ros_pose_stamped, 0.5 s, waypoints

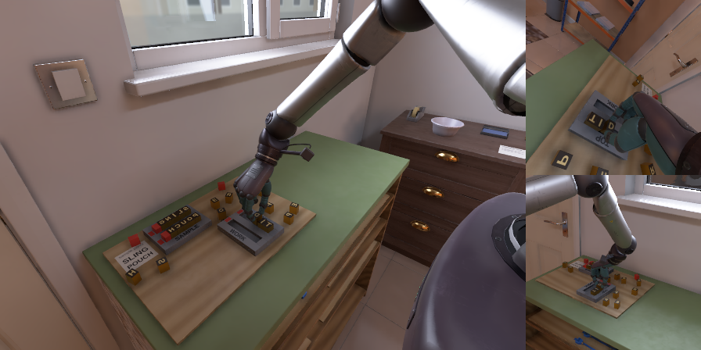R 548 -39 915, 0 -1 -100, -7 100 -1, 8, tips 15 31 124, 16 62 125, 7 45 62, -10 43 56, -22 42 51. Base. Camera 140 307 1361, 63 -57 -52, -68 -73 -2
pose: {position: {x: 0.5478, y: -0.0389, z: 0.9151}, orientation: {x: 0.034, y: -0.999, z: 0.005, w: 0.002}}
gripper: {position: 0.0081}
thumb: {thumb_x: 0.0151, thumb_y: 0.0308, thumb_z: 0.1238}
index: {index_x: 0.0160, index_y: 0.0624, index_z: 0.1249}
middle: {middle_x: 0.0067, middle_y: 0.0454, middle_z: 0.0624}
ring: {ring_x: -0.0101, ring_y: 0.0427, ring_z: 0.0556}
little: {little_x: -0.0219, little_y: 0.0418, little_z: 0.0505}
base: {forward: 0.0000, left: 0.0000, turn_left: 0.000}

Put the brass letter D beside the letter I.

pose: {position: {x: 0.5448, y: -0.0389, z: 0.9026}, orientation: {x: 0.034, y: -0.999, z: 0.005, w: 0.001}}
gripper: {position: 0.0000}
thumb: {thumb_x: 0.0167, thumb_y: 0.0433, thumb_z: 0.1202}
index: {index_x: 0.0175, index_y: 0.0494, index_z: 0.1208}
middle: {middle_x: 0.0068, middle_y: 0.0455, middle_z: 0.0623}
ring: {ring_x: -0.0106, ring_y: 0.0422, ring_z: 0.0557}
little: {little_x: -0.0215, little_y: 0.0418, little_z: 0.0505}
